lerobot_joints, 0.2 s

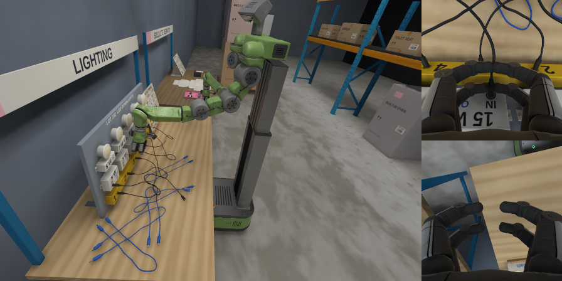R joints 57 -33 70 66 133 130 -3, 270 -484 919, 0 0 -100, 18 98 0, 22, tips 18 -19 131, 18 19 131, -18 19 131, -18 -20 131. L joints 13 27 35 31 34 -103 -71, 647 316 920, 13 0 -99, 1 100 0, 0, tips 18 7 130, 18 -5 130, -18 -12 129, -18 11 129. Torso joints 801. Base. Camera 313 1257 1636, -7 -84 -54, -99 1 10
{"right_j1.pos": 56.6, "right_j2.pos": -33.0, "right_j3.pos": 70.5, "right_j4.pos": 65.9, "right_j5.pos": 133.2, "right_j6.pos": 130.0, "right_j7.pos": -3.2, "right_grip.pos": 18, "right_thumb_x.pos": 18.4, "right_thumb_y.pos": -19.2, "right_thumb_z.pos": 130.8, "right_index_x.pos": 18.4, "right_index_y.pos": 19.2, "right_index_z.pos": 130.7, "right_middle_x.pos": -18.4, "right_middle_y.pos": 18.9, "right_middle_z.pos": 130.9, "right_ring_x.pos": -18.4, "right_ring_y.pos": -19.6, "right_ring_z.pos": 130.7, "left_j1.pos": 12.6, "left_j2.pos": 27.0, "left_j3.pos": 34.8, "left_j4.pos": 30.9, "left_j5.pos": 34.1, "left_j6.pos": -103.2, "left_j7.pos": -70.8, "left_grip.pos": 0, "left_thumb_x.pos": 18.1, "left_thumb_y.pos": 6.9, "left_thumb_z.pos": 129.6, "left_index_x.pos": 18.4, "left_index_y.pos": -5.4, "left_index_z.pos": 129.7, "left_middle_x.pos": -18.4, "left_middle_y.pos": -11.6, "left_middle_z.pos": 129.0, "left_ring_x.pos": -18.4, "left_ring_y.pos": 10.5, "left_ring_z.pos": 129.2, "t1.pos": 801.4, "forward.pos": 0.0, "left.pos": 0.0, "turn_left.pos": 0.0}

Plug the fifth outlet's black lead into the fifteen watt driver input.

{"right_j1.pos": 56.4, "right_j2.pos": -32.8, "right_j3.pos": 70.3, "right_j4.pos": 65.7, "right_j5.pos": 133.2, "right_j6.pos": 130.0, "right_j7.pos": -3.0, "right_grip.pos": 18, "right_thumb_x.pos": 18.4, "right_thumb_y.pos": -19.5, "right_thumb_z.pos": 130.6, "right_index_x.pos": 18.4, "right_index_y.pos": 19.4, "right_index_z.pos": 130.7, "right_middle_x.pos": -18.4, "right_middle_y.pos": 19.5, "right_middle_z.pos": 130.8, "right_ring_x.pos": -18.4, "right_ring_y.pos": -19.5, "right_ring_z.pos": 130.9, "left_j1.pos": 12.4, "left_j2.pos": 29.1, "left_j3.pos": 33.6, "left_j4.pos": 30.0, "left_j5.pos": 33.7, "left_j6.pos": -102.2, "left_j7.pos": -71.1, "left_grip.pos": 0, "left_thumb_x.pos": 18.1, "left_thumb_y.pos": -6.7, "left_thumb_z.pos": 119.8, "left_index_x.pos": 18.4, "left_index_y.pos": 15.4, "left_index_z.pos": 113.8, "left_middle_x.pos": -18.4, "left_middle_y.pos": 8.6, "left_middle_z.pos": 115.8, "left_ring_x.pos": -18.4, "left_ring_y.pos": -9.4, "left_ring_z.pos": 115.3, "t1.pos": 801.5, "forward.pos": 0.0, "left.pos": 0.0, "turn_left.pos": 0.0}
